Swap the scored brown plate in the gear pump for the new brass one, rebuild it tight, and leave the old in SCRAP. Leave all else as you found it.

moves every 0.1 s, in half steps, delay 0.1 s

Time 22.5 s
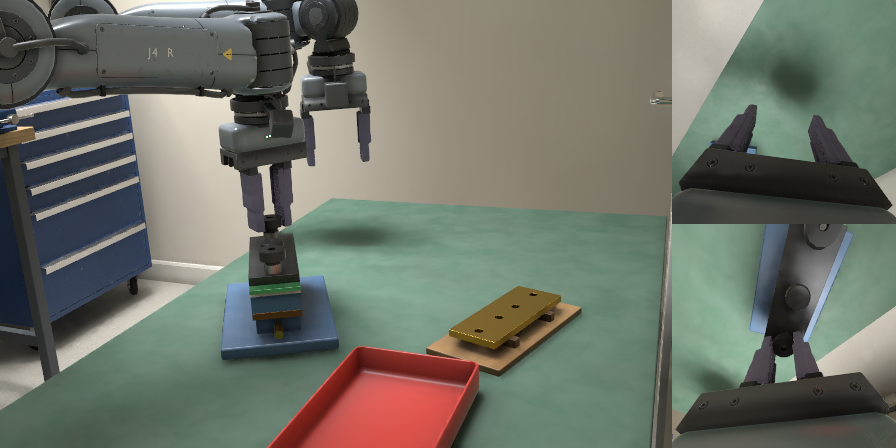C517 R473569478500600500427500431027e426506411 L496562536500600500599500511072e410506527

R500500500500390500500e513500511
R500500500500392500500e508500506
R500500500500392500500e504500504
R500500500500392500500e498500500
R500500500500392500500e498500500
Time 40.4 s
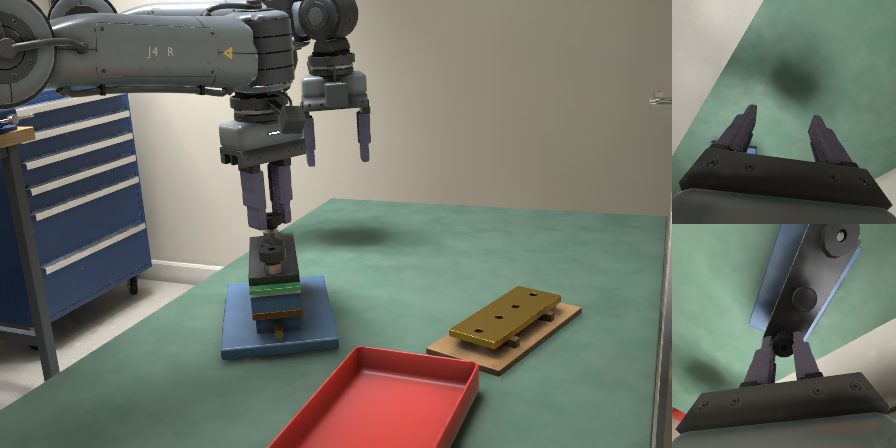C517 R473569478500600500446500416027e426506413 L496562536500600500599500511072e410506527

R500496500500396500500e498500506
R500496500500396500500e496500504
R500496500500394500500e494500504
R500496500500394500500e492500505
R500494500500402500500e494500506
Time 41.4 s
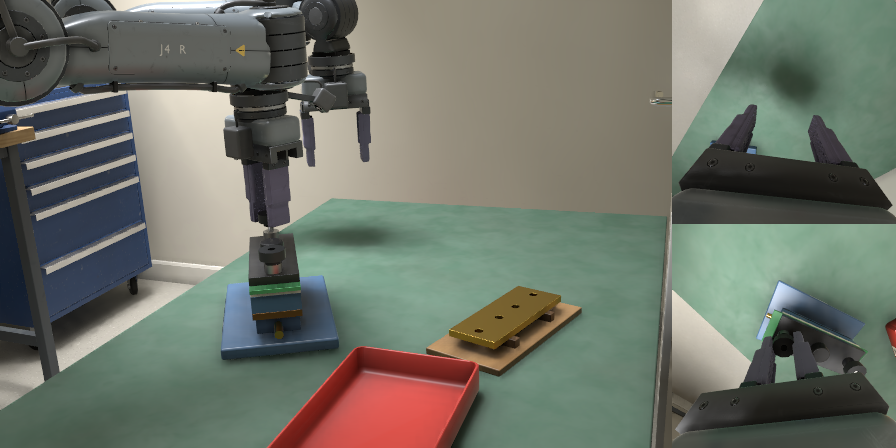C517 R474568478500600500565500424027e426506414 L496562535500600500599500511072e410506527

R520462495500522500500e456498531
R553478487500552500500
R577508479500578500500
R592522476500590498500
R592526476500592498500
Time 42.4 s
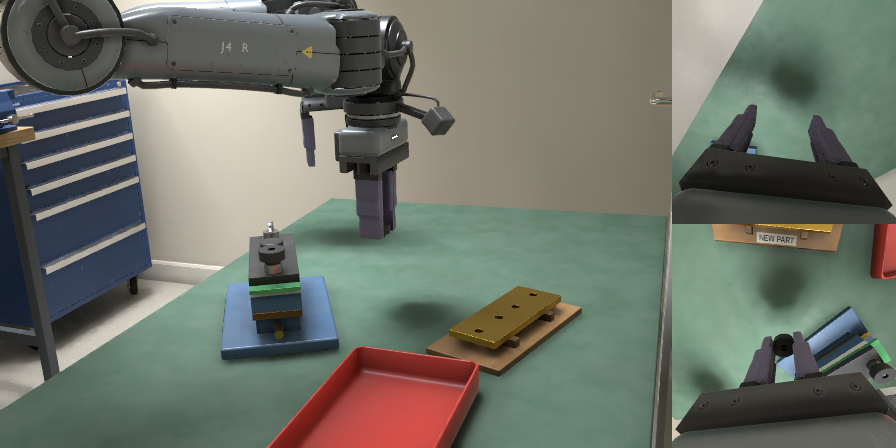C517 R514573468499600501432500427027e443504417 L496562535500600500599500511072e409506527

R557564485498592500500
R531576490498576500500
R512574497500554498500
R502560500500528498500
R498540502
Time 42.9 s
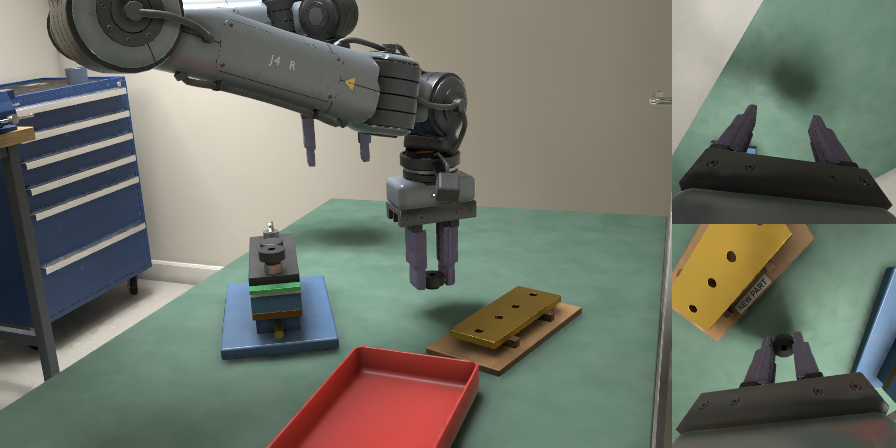C517 R522590465499600500402500479027e452501421 L496562535500600500599500511072e409506527

R500518502
hold
hold
R498500500500500500515
hold
hold
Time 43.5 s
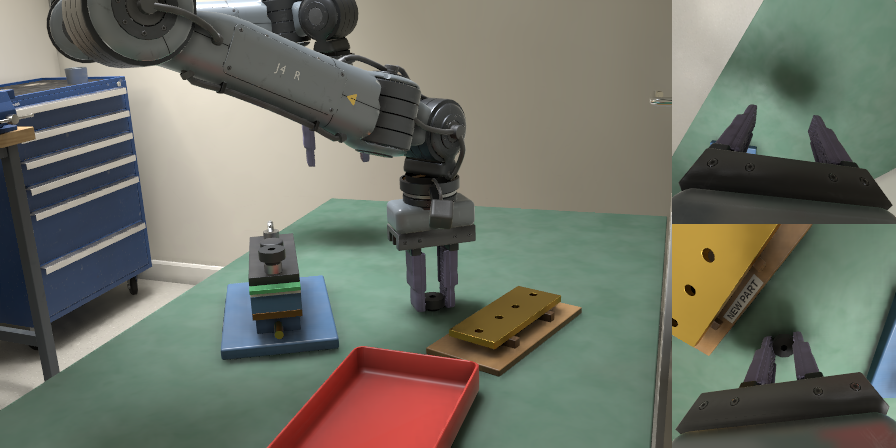C517 R522594466500600500402500480027e453501422 L496562535500600500599500511072e410506527

hold
hold
hold
R500496500
R500470500
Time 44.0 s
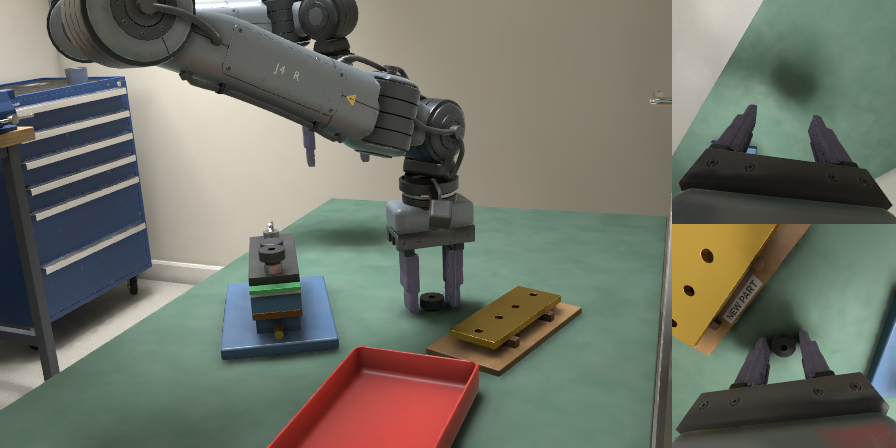C517 R522594466500600500402500480042e453501421 L496562535500600500599500511072e410506527

R500442500500502500500
R494426498500508500500
R484420493500520500500
R467424486500544500500
R447432481500566500500
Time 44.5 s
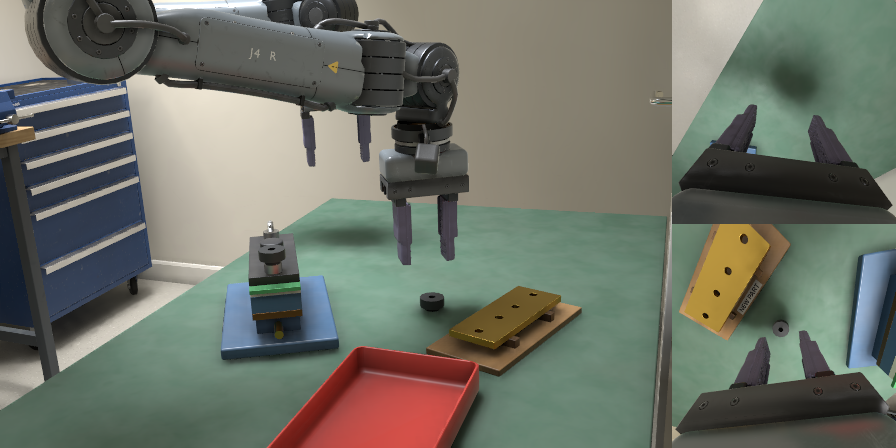C517 R517572463501600500400501504042e442505418 L496562535500600500599500511072e410506527

R431454476500586502500
R424474471500600502500
R418484469500604502500
R418484471500604500500
R420484471500604500500
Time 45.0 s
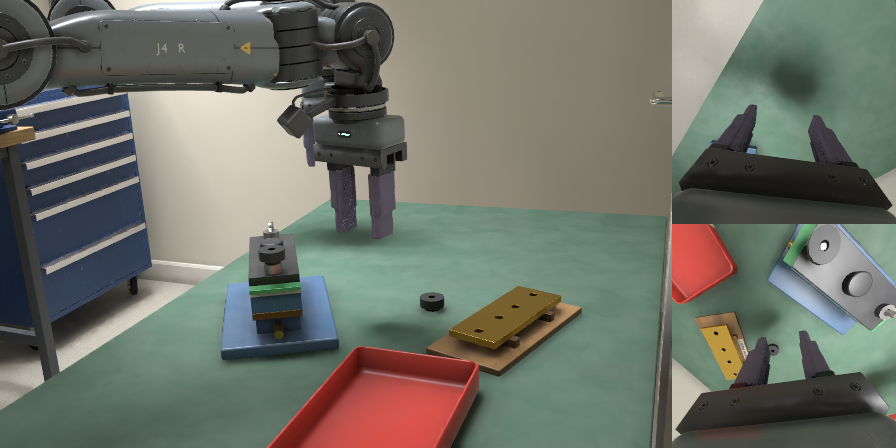C517 R496565456501600501446500584042e422506407 L495562535500600500599500511072e410506527

R422486471500604502500e466492438
R422486471500602502500
R425490473500596502500
R445506479498572502500
R467520488498544500500
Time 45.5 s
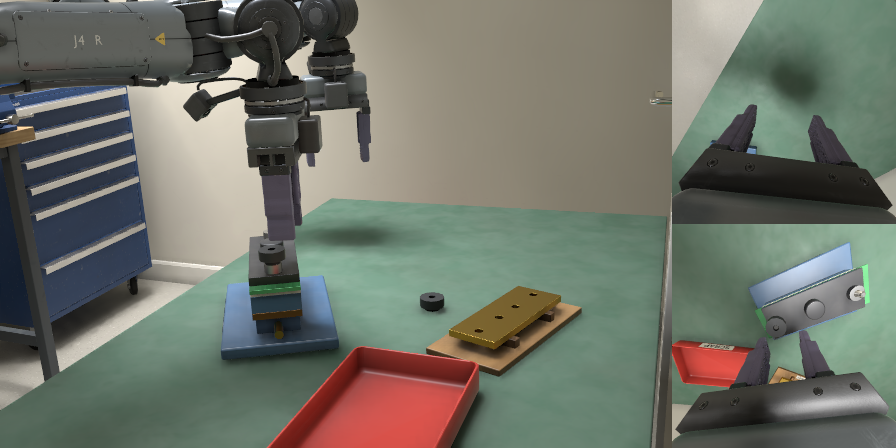C517 R477564449500600500525500597042e414504392 L495562535500600500599500511072e410506527

R486516495500520500500
hold
hold
hold
R502510500
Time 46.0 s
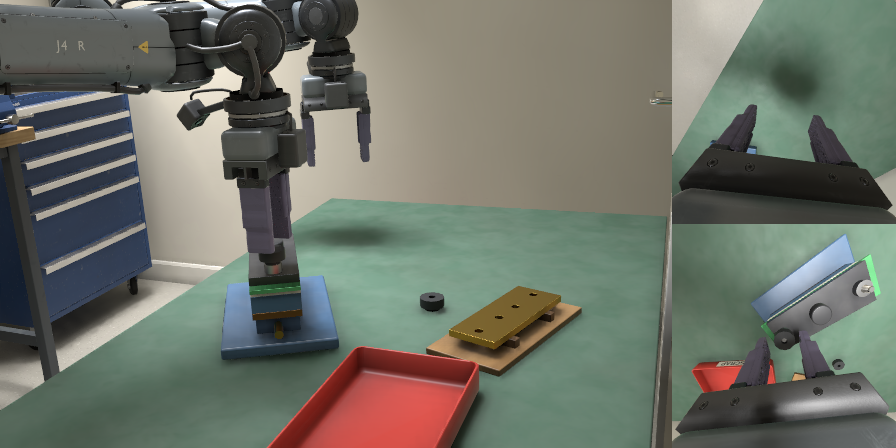C517 R476565448500600500530500596042e412504392 L496562535500600500599500511072e410506527

R502520500
R500522502
R500516500
R500508500
hold
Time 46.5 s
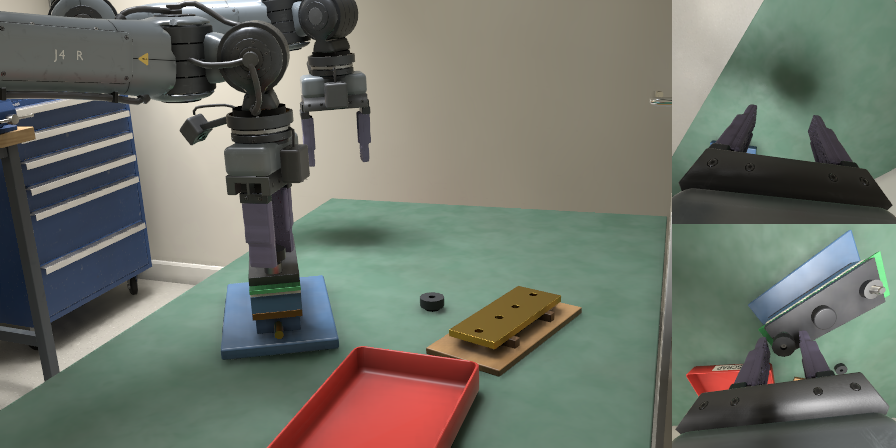C517 R476570449500600500529500596042e409504397 L496562535500600500599500511072e410506527

hold
R500500500500498500460
R500500500500498500460
R500500500500500500460
hold
hold
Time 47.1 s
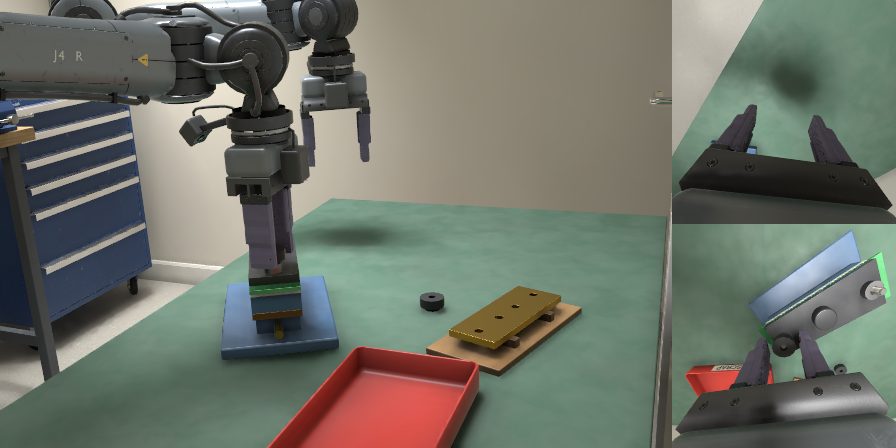C517 R476570449500600500529500596027e409504397 L496562535500600500599500511072e410506527

R500500500500500500471
R500500500500496500500
R500500500500478500500
R500500500500456500500
R500500500500428500500
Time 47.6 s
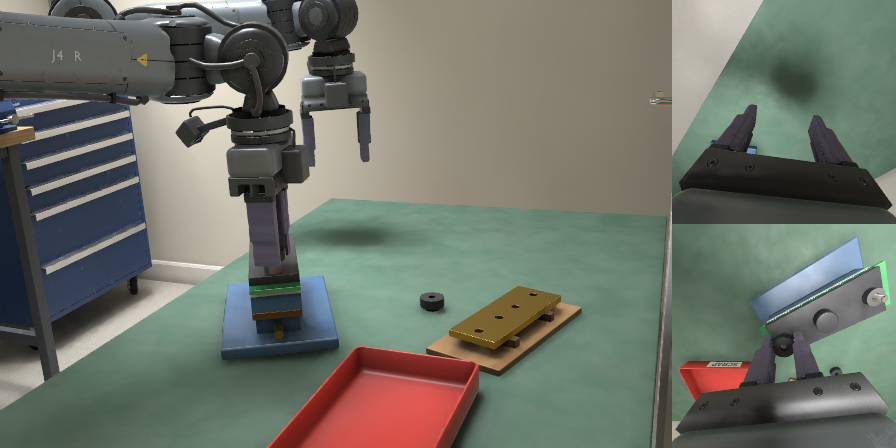C517 R476570449500600500505500600027e408504396 L496562535500600500599500511072e410506527

R500500500500408500500
R500500500500400500500
R500500500500398500500
R500500500500400500500
R500500500500400500500
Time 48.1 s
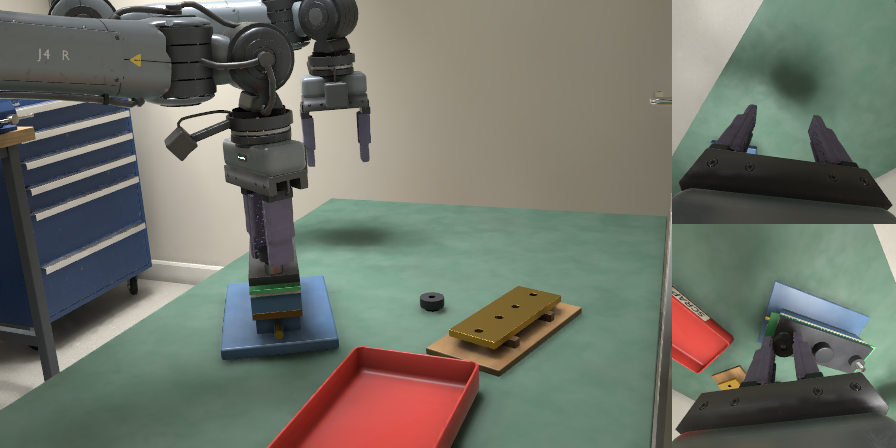C517 R476570449500600500427500569027e405503395 L496562535500600500599500511072e410506527

R500500500500400500500
R500500500500400500500
R500500500500398500500
R500500500500398500500
R500500500500400500500
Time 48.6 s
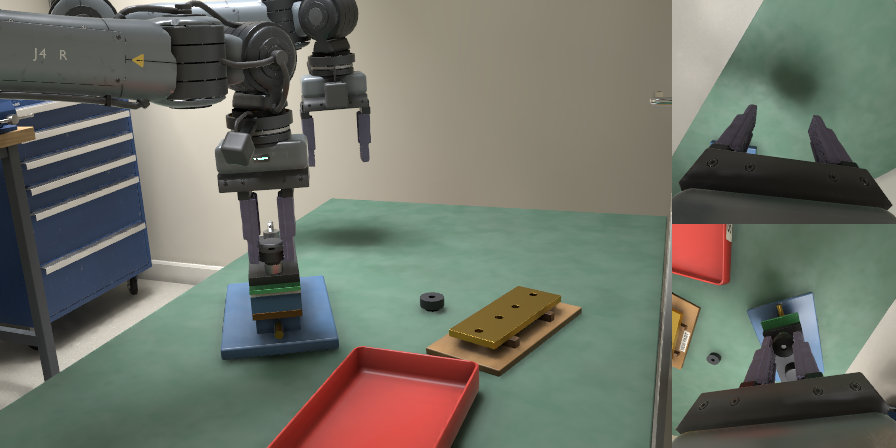C517 R476570449500600500405500469027e404503395 L496562535500600500599500511072e410506527

R502500500500400500500
R502500500500400500500
R502500500500400500500
R502500500500398500500
R502500500500398500500
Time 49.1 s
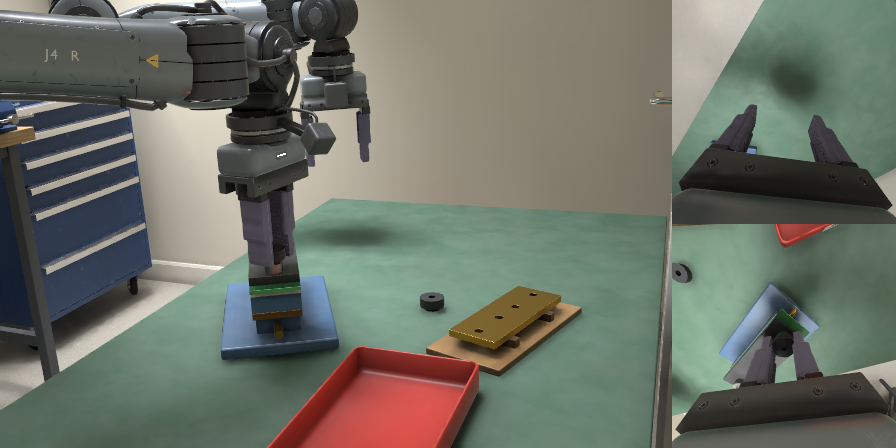C517 R476570449500600500472500404027e406503398 L496562535500600500599500511072e410506527

R502500500500400500500
R502500500500400500500e511502509
R502500500500400500500
R502500500500400500500
R502500500500400500500
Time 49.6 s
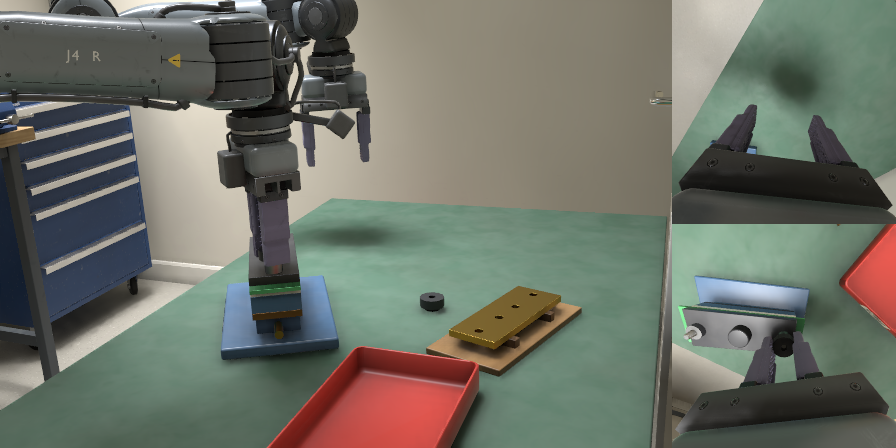C517 R476570448500600500562500422027e410505401 L496562535500600500599500511072e410506527

R502500500500406500500e515504509
R500500500500440500500
hold
hold
R500500500500500500511
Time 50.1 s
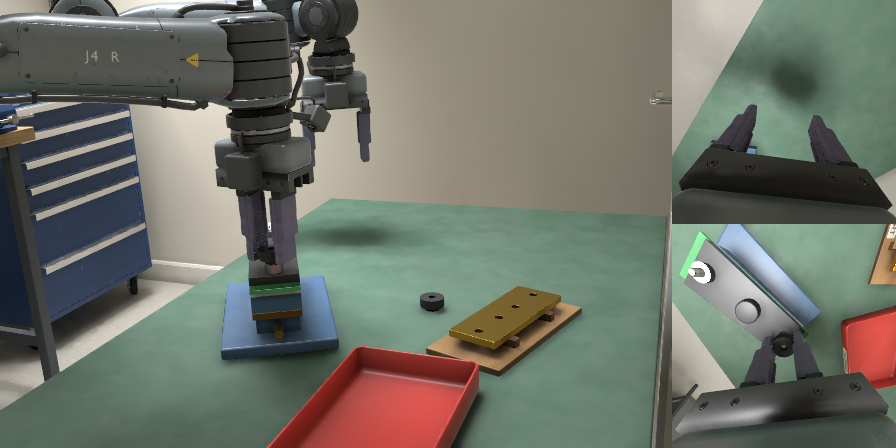C517 R476570448500600500586500449027e412505402 L496562535500600500599500511072e410506527

hold
hold
hold
hold
hold
R500500500500508500500
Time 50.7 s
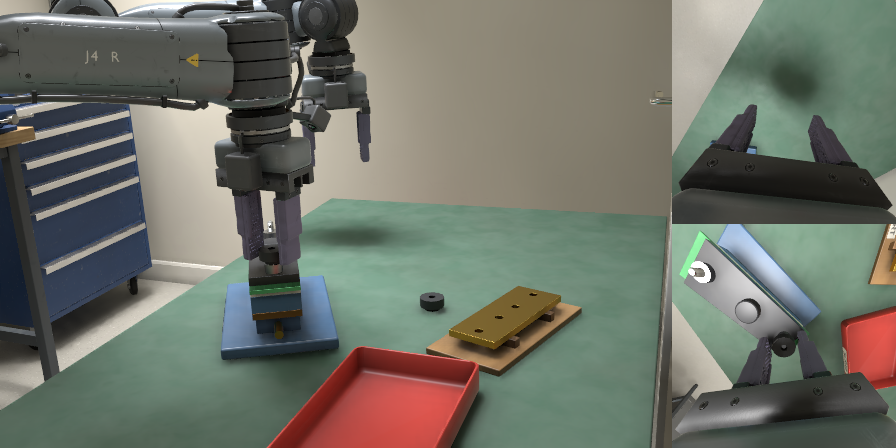C517 R476570448500600500586500449038e412505402 L496562535500600500599500511072e410506527

R500500500500546500500
R500500500500588500500
R500500500500606500500
R500500500500608500500
R500500502500608500500
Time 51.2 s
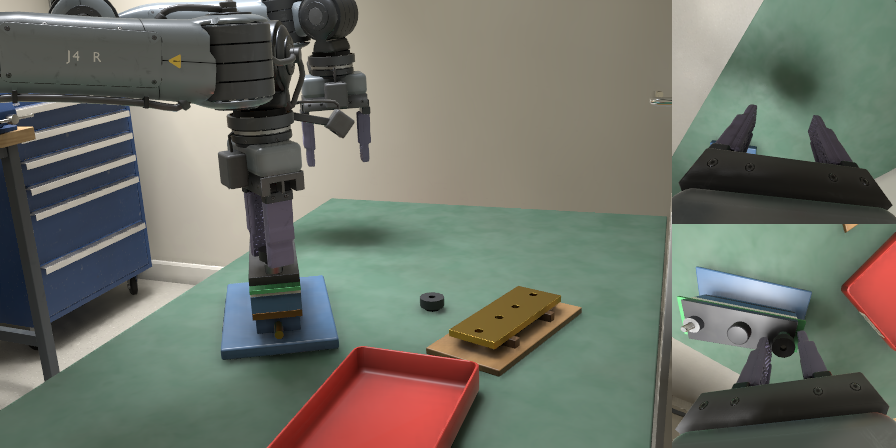C517 R476570448499600500527500404038e408504400 L496562535500600500599500511072e410506527

R500500500500608500500
R500500500500608498500
R500498500500606498500
R500500498500606500500
R500500500500608500500
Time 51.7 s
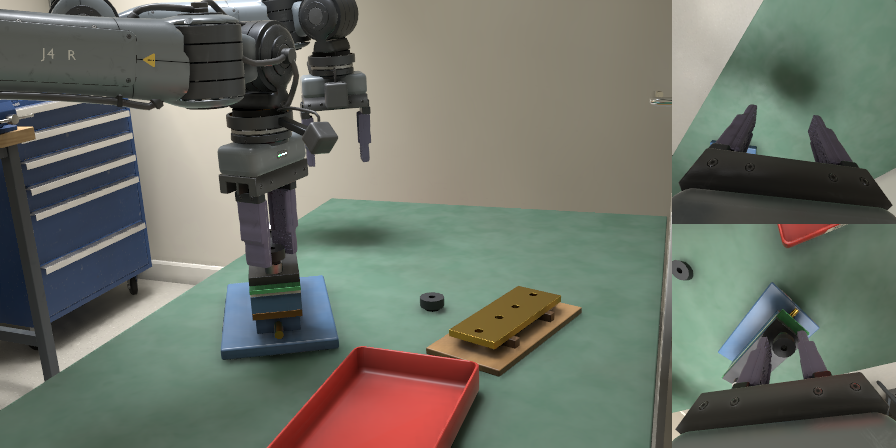C517 R476570448500600501424500435038e404503397 L496562535500600500599500511072e410506527

R500500502500608500500
R500500500500608500500
R500500500500608500500
R502500500500608500500
R502500500500608500500
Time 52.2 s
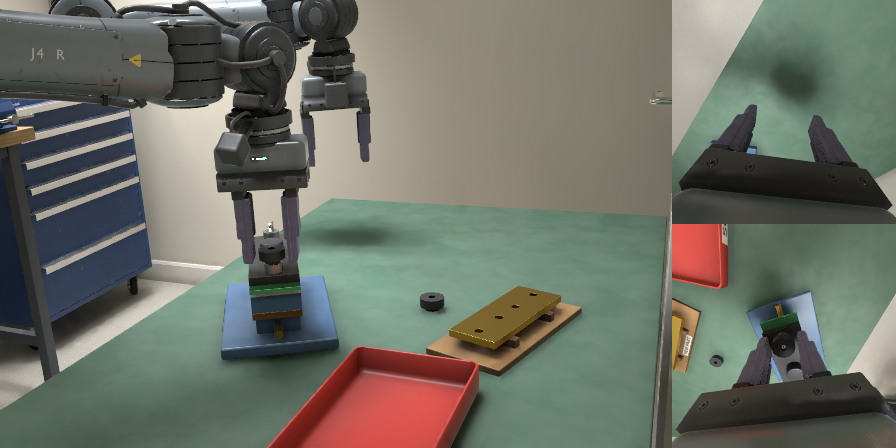C517 R476570449500600501403500523038e404502395 L496562535500600500599500511072e410506527

R500500500500608500500
R500500500498608500500
R500500500498608500500
R500500500500608500500
R500500500500608500500e515506515
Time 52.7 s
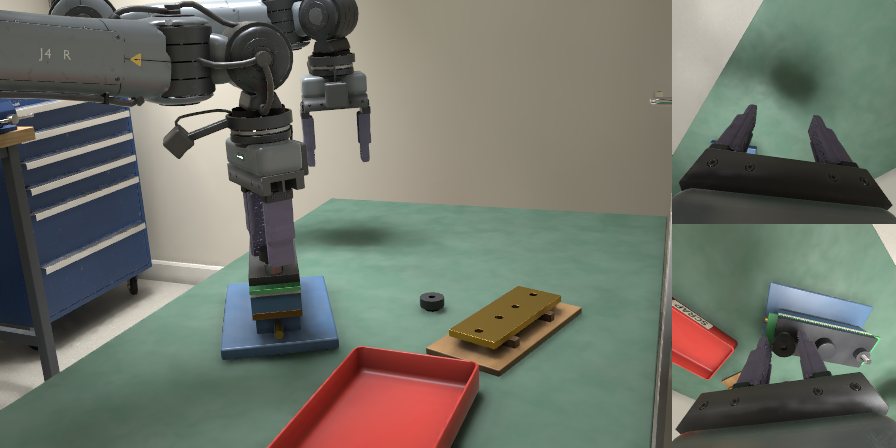C517 R476570448500600500481500598038e407503395 L496562535500600500599500511072e410506527

R500500500500608500500
R500500500500608500500
R500500498500608500500
R500500500500608500500
R500500500500608500500
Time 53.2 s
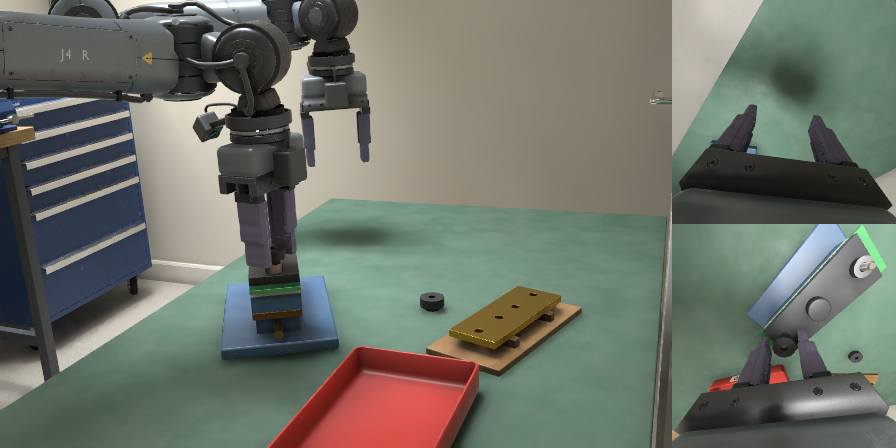C517 R476570449501600500575499566038e411504400 L496562535500600500599500511072e409506527

R500500500500608500500e518504505
R500500500500606502500e510502497
R500500498500606502500e504500494
R500500500500608500500e502500498
R500500500500610500500e500500500
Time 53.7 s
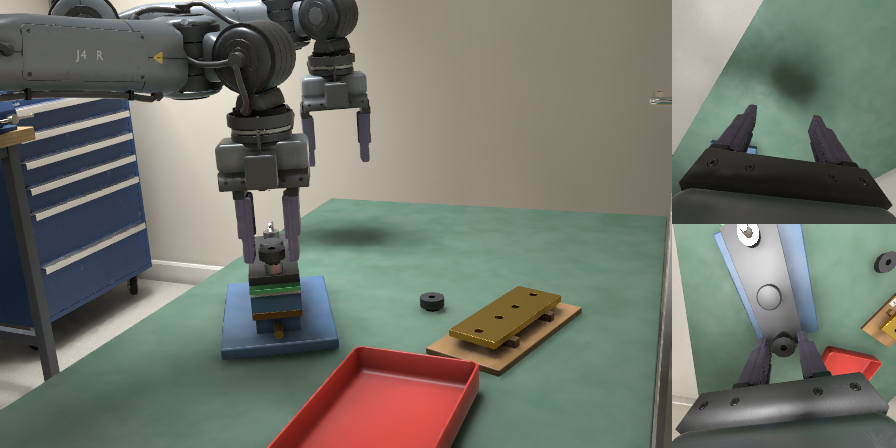C517 R476570449500600500595500469038e413505400 L496562535500600500599500511072e410506527

R500500500500610500500e500500500
R500500500500608500500e498498500
R500500500500608500500e498500502
R500500500500602500500e502500504
R500500500500562500500
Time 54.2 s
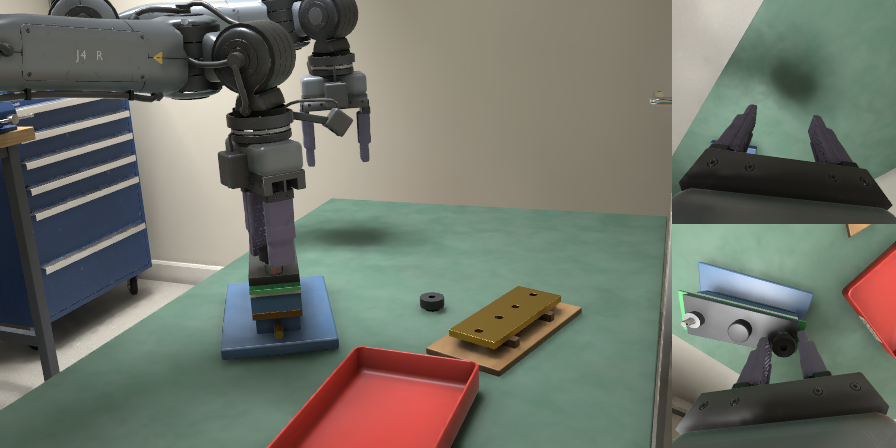C517 R476570448500600500534500406038e413505401 L496562535500600500599500511072e410506527

R500500500500522500500
hold
hold
R500500500500498500462
hold
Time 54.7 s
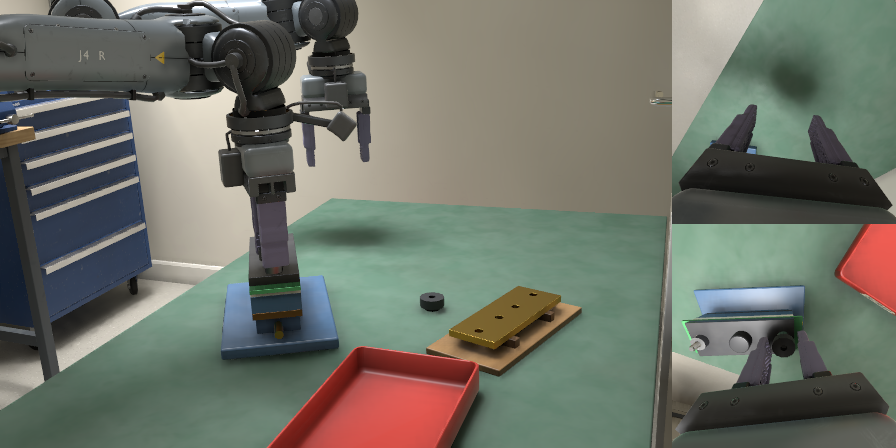C517 R476570448500600500525500403038e413505401 L496562535500600500599500511072e410506527

hold
hold
hold
hold
R500500500
hold
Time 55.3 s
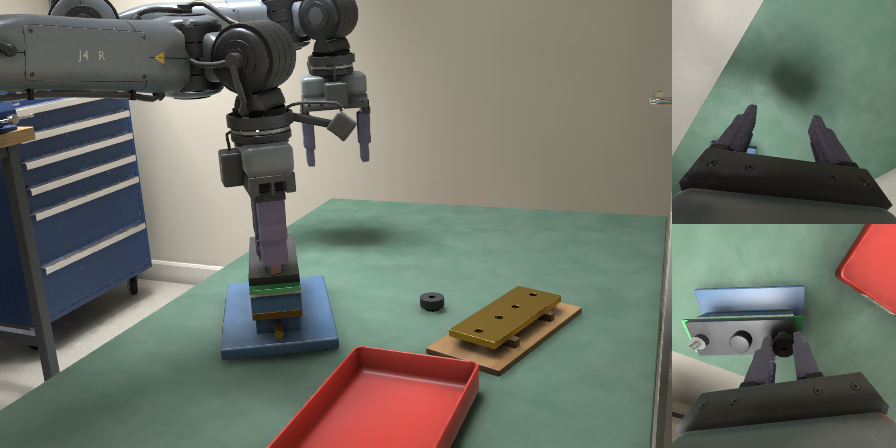C517 R476570449500600500525500403027e413505401 L496562535500600500599500511072e410506527

R500500500500476500500
R500500500500432500500
R500500500500400500500
R500500500500392500500
R500500500500392500500
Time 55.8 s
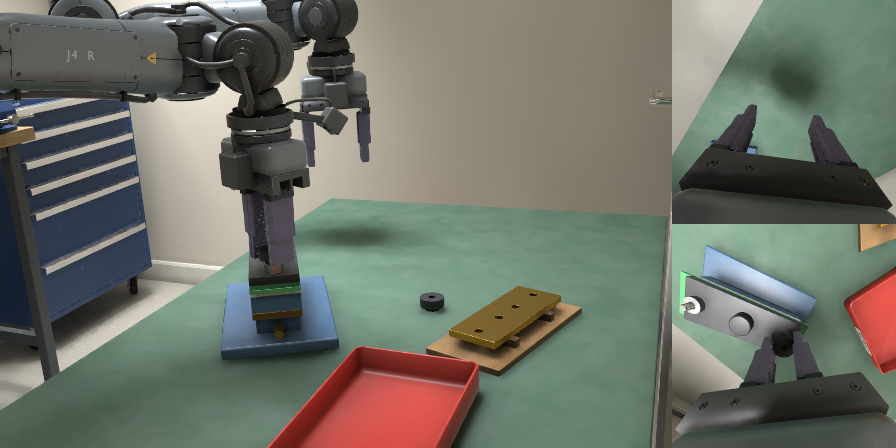C517 R476570449500600500585500447027e410504398 L496562535500600500599500511072e410506527

R500500500500392500500
R500500500500392500500
R500500500500392500500
R500500500500392500500
R500500500500392500500
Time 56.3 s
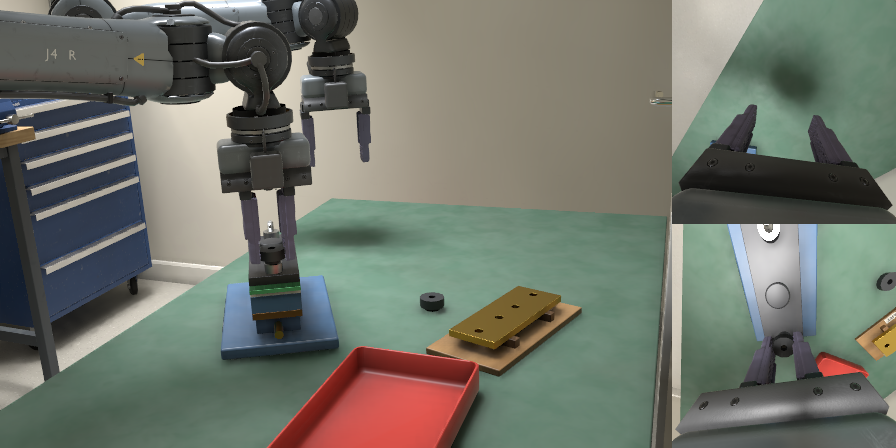C517 R476569448500600500589500546027e407503395 L496562535500600500599500511072e410506527

R500500500500392500500
R500500500500392500500
R500500500500392500500
R500500500500392500500
R500500500500392500500
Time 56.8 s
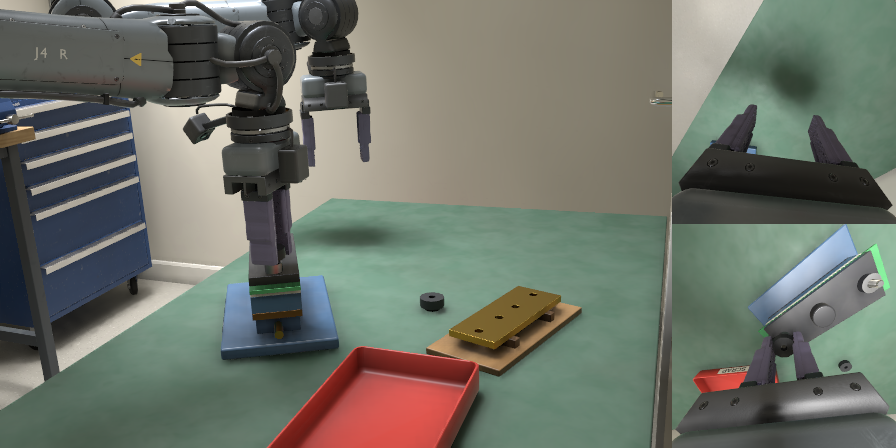C517 R476569449500600500516500599027e405502394 L496562535500600500599500511072e410506527

R500500500500392500500
R500500500500392500500
R500500500500392500500
R500500500500392500500
R500500500500392500500
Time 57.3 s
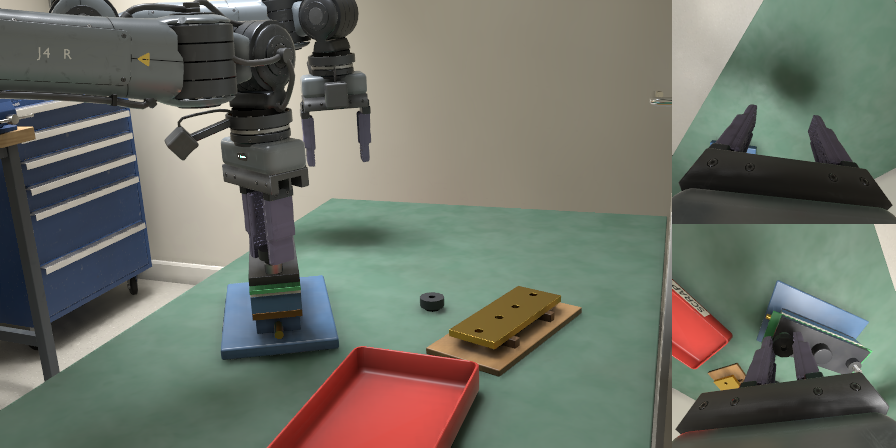C517 R476569449500600500423500564027e405503396 L496562535500600500599500511072e410506527

R500500500500392500500
R500500500500392500500e517506519
R500500500500392500500
R500500500500392500500
R500500500500392500500
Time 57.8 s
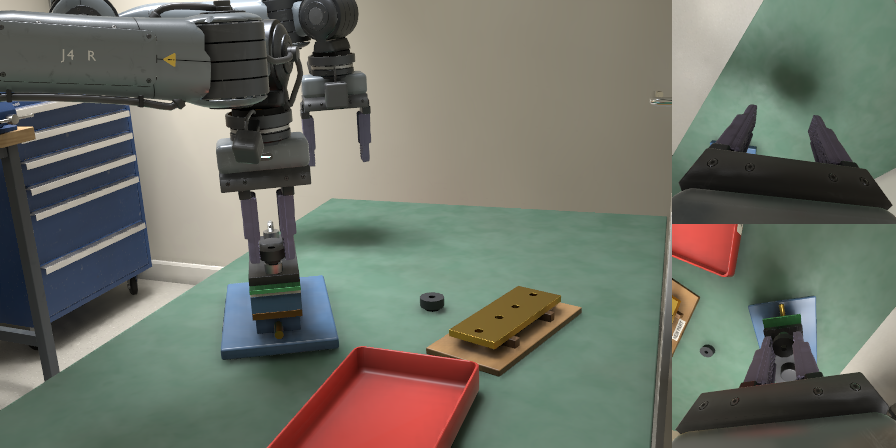C517 R476569449500600500406500466027e409504400 L496562535500600500599500511072e410506527

R500500500500392500500
R500500500500392500500e507502508
R500500500500390500500e500500502
R500500500500392500500e500500502
R500500500500392500500e498500500
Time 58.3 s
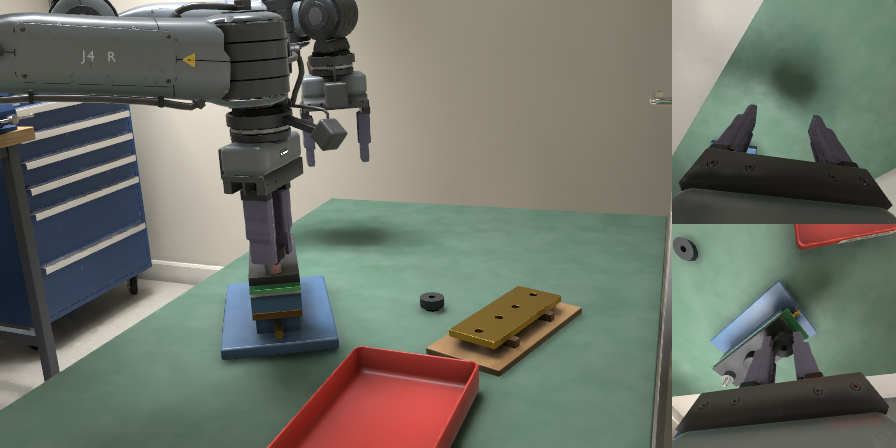C517 R476569449500600500482500402027e412505402 L496562535500600500599500511072e409506527

R500500500500392500500e500500500
R500500500500392500500e502500500
R500500500500390500500e500500498
R500500500500390500500e502500500
R500500500500416500500
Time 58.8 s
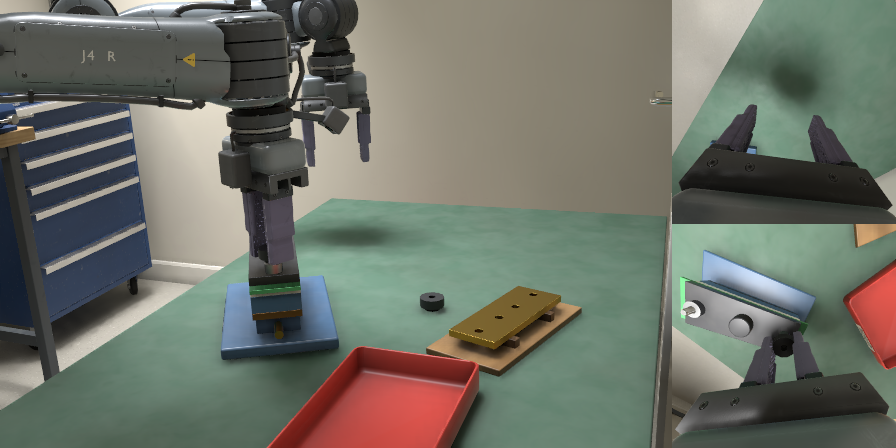C517 R476569449500600500576500435027e412505402 L496562535500600500599500511072e410506527

R500500500500460500500
hold
hold
R500500500500500500511
hold
hold
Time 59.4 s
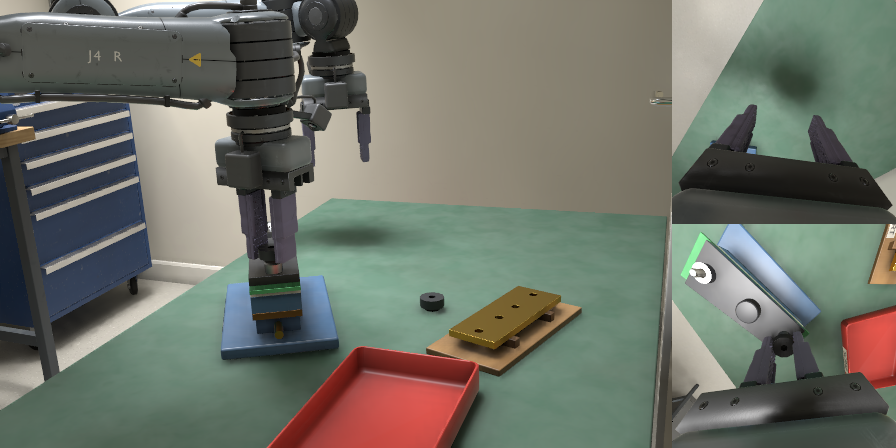C517 R476569449500600500586500449029e413505403 L496562535500600500599500511072e410506527

hold
R500500500500508500500
R500500500500546500500
R500500500500586500500
R500500500500606500500
